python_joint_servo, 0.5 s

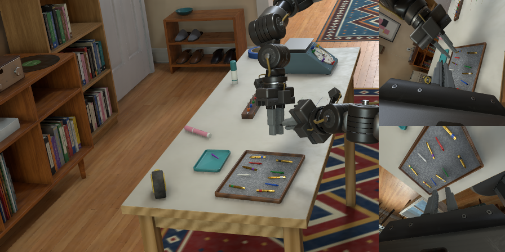R joints 56 59 -74 102 -61 -15 19, 495 -351 134, 20 25 -95, -94 -22 -26, 19. L joints 36 -12 -43 60 -45 -13 128, 508 -264 187, 11 -93 -35, -41 28 -87, 3. Torso joints 860. Camera 1341 1045 878, -36 -85 -40, -89 43 -12
right.servo_j([0.979, 1.023, -1.287, 1.774, -1.068, -0.254, 0.327])
right.gripper.move(0.019)
left.servo_j([0.633, -0.212, -0.751, 1.042, -0.791, -0.222, 2.230])
left.gripper.move(0.003)
torso.move(0.860)

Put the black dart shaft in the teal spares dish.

right.servo_j([0.963, 1.039, -1.197, 1.884, -0.999, -0.236, 0.579])
left.gripper.move(0.000)
